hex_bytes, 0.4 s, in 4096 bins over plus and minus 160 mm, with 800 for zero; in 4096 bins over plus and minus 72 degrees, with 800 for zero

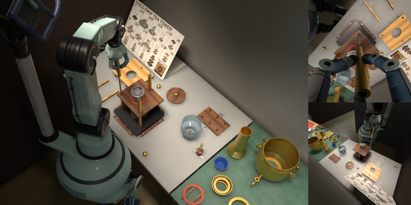R -159 1153 979, 0 100 1, 55 0 84, 10, tips 0 -12 146, 12 7 146, -11 7 146. Base. Camera 2256, 0 83 56, 100 -1 0

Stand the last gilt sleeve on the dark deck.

8167F3873800800800FFF800800800800800800800800800800800800
